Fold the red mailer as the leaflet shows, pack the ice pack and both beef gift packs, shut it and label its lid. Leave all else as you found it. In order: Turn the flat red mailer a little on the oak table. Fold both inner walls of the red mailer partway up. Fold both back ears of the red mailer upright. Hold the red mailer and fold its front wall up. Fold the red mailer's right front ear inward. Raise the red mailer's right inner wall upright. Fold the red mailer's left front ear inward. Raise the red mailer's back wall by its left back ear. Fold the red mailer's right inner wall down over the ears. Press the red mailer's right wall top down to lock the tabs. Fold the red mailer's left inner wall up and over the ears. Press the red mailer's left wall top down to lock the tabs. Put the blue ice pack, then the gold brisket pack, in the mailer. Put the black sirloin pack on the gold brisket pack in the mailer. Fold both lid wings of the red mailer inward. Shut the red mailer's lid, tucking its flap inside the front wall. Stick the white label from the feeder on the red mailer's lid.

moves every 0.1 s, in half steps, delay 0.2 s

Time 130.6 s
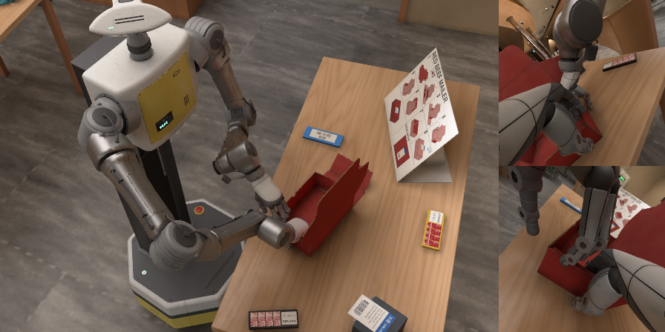C551 R520891486501600500568500573026t515530634i525571635m506572635r489572631e442794428 L502875502510599490435514574051t513483634i525416636m506416634r489415632e478862606

hold
R500502500 Lm499495506
hold
L500530507
L500512507
L502496506e513498483
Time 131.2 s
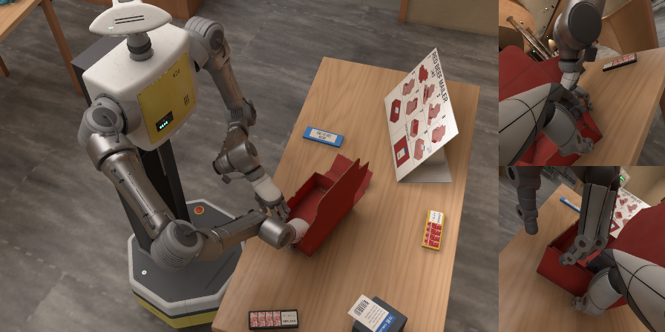C551 R521892486501600500568500573026t515530634i525571635m506572635r489572631e443794429 L502875502510599490435514574051t513483634i525416636m506416634r489415632e478862606

L502480503e516496478
L508468504m499494502
L517460507503506505500m500500498
L539466514502510506500m501502497
L564474518501514509500m501504496
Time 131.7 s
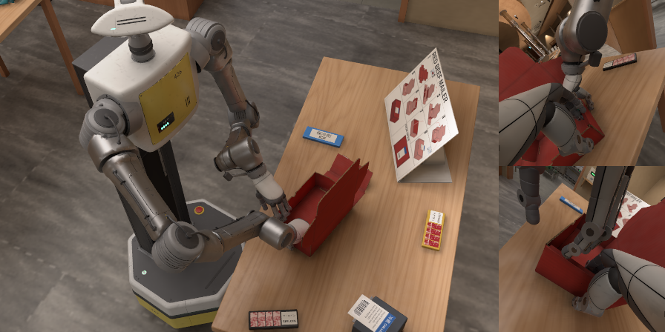C551 R521892486500600500568500573026t515530634i525571635m506572635r489572631e442794428 L503871502507600494434509575053t513483634i525416636m506411640r489415632e480862603

L582480522503518510500m500503497
L587482522501520509500m500502498
L570484519500516507500
L533490511
L507496503
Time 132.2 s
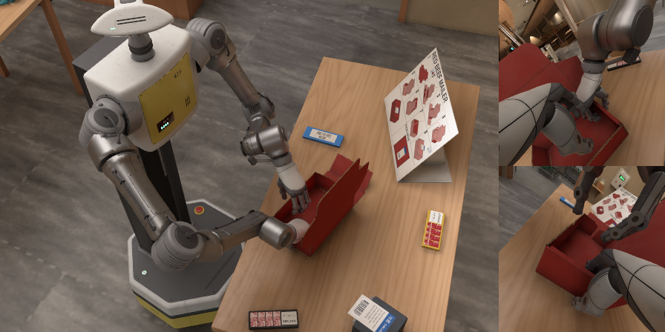C551 R521892486500600500568500573026t515530634i525571635m506572635r489572631e442794428 L520864507498600496445503584051t513483634i525416636m506415635r489415632e496856606

hold
hold
hold
hold
L500502503
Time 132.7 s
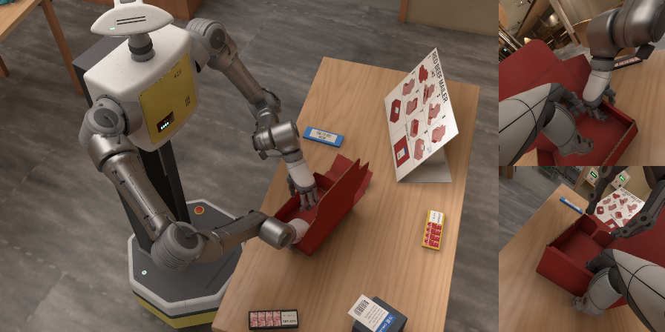C551 R521892486500600500568500573026t515530634i525571635m506572635r489572631e442794428 L525863508497600496448502585051t513483634i525416636m507416635r489415632e499854608

L498502504
hold
L498500501
hold
R497496502t500498500i500501500m500501500r500501500 L501500502
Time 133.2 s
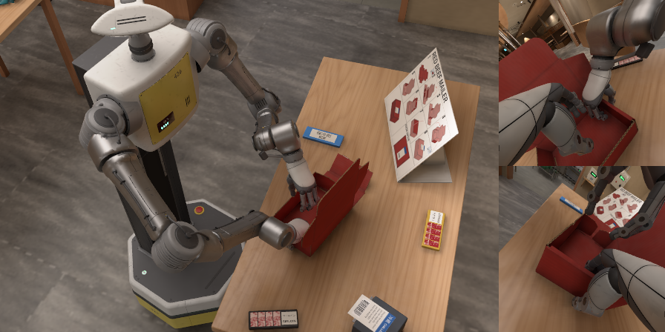C551 R521892486500600500568500573026t515530634i525571635m506572635r489572631e442794428 L525863508497600496448502585051t513483634i525416636m507416635r489415632e499854608

R495472503t499495500i500505500m500505500r500505500 L525496521498510501500
R493442507t499492500i500508500m500508500r500508500 L558492547497524502500
R494416509t498490500i500510500m500510500r500510500 L576490561492532503500
R499402508t500499500i500500501m501500500r500500501 L575492564490534503500
R503420510501508502500t500499500i500501500m501500500r500500501 L572494566490536503500
R506450515501520502500t500497500i500503500m500503500r500503500 L573496568490536503500
